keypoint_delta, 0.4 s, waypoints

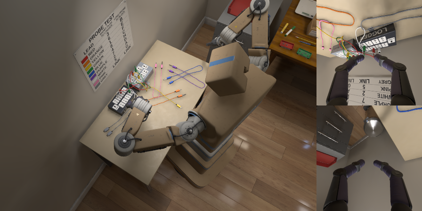R 345 1232 1058, -17 80 58, -96 0 -28, 21, tips 0 -19 146, 0 18 146. L -172 1228 620, -34 76 56, -83 3 -56, 24, tips 0 20 146, 0 -20 147. Base. Camera 1389, -2 90 43, 100 2 0

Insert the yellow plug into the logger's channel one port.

R500500500496500499505500502t500499500i500500500 L540498531565547454560527471t500500500i500500500 B500500500
